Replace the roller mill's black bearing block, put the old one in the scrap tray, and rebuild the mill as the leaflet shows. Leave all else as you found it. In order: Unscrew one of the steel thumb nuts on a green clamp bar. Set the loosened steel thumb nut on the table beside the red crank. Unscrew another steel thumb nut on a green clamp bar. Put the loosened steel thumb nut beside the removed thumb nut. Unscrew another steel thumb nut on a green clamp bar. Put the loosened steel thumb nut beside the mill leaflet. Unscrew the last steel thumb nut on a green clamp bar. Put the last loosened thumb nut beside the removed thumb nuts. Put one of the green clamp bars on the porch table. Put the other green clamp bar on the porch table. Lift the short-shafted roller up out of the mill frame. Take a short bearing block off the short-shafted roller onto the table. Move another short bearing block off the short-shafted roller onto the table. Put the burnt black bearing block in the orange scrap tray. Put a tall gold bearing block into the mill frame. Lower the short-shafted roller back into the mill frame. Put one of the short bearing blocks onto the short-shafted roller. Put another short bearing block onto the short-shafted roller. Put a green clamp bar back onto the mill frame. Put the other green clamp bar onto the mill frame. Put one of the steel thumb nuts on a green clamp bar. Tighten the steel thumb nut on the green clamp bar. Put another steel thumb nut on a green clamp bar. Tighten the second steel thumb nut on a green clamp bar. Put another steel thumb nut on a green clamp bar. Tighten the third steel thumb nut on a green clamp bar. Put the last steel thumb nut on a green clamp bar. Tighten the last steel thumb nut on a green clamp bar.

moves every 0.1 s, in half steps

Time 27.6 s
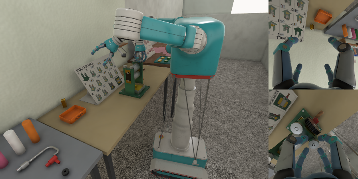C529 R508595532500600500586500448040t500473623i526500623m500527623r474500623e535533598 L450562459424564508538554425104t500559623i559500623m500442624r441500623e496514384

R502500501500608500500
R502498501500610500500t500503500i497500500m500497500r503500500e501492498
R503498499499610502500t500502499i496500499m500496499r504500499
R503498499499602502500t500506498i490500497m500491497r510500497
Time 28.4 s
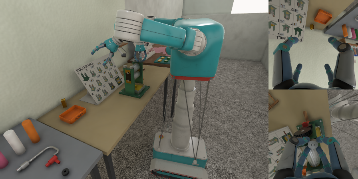C529 R508595532500600500501500400028t500479623i521500623m500521623r480500623e536532598 L450562459424564508538555425104t500559623i559500623m500442624r441500623e497516384

Rt500504500i502500500m500496500
Rt500502499i495500498m500496498r504500498
R500500500500492500500t500506497i488500496m500491496r510500495
R501500498502454501500t500507496i486500495m500490495r512500494
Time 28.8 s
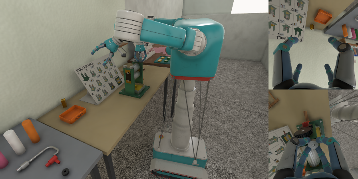C529 R508595532500600500507500400022t500481622i518500622m500517622r483500622e536532598 L450562459424564508538555425104t500559623i559500623m500442624r441500623e497516384

R503498499502414501500t500508496i487500495m500489495r512500494
R503498499502394501500i488500495
R500498500500392500500
R500498500501392498500
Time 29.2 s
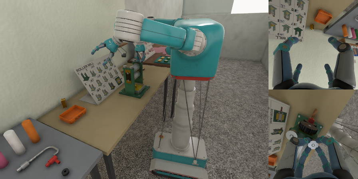C529 R508595532500600500575500434021t500482622i518500622m500517622r483500622e536533598 L450562459424564508538555425104t500559623i559500623m500442624r441500623e497516384

R500498500502392501500i487500494m500489494r512500494
R501498498502390501500t500509496i485500493m500487493r514500493
R500496500502390501500t500510495i483500491m500485492r516500492
R498496499500390500500t500511495i482500491m500484492
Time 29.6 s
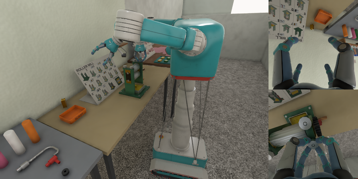C529 R508595532500600500600500498021t500482622i518500622m500516622r484500622e535534598 L450562459424564508538555425104t500559623i559500623m500442624r441500623e497516384

R499496497500390500500e501496503
R499496497500390500500
R499496497502392501500r517500491
R499496497502390501500
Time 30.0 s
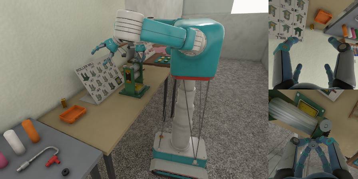C529 R508595533500600501563499578021t500482622i517500622m500517622r484500622e535534598 L450562459424564508538555425104t500559623i559500623m500442624r441500623e497516384

R499496497500390500500
R499496497500390500500
R499498496500390500500
R499498496500392500500
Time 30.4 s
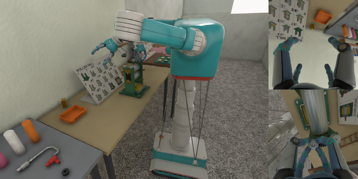C529 R508595533500600500487500599021t500483622i517500622m500517622r483500622e535535598 L450562459424564508538554425104t500559623i559500623m500442624r441500623e497516384

R499496496500390500500e500496500
R499496496500390500500
R501496496500390500500
R501496496500388500500
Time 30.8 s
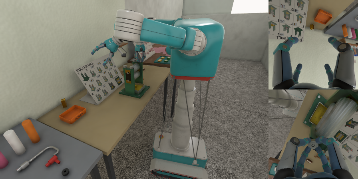C529 R508595533500600500425500567021t500482622i517500622m500516622r483500622e536535599 L450562459424564508538554425104t500559623i559500623m500442624r441500623e497516384

R501498496500390500500
R501496496502390501500
R501496496502390501500
R501498496500390500500t500510495i482500490m499484491
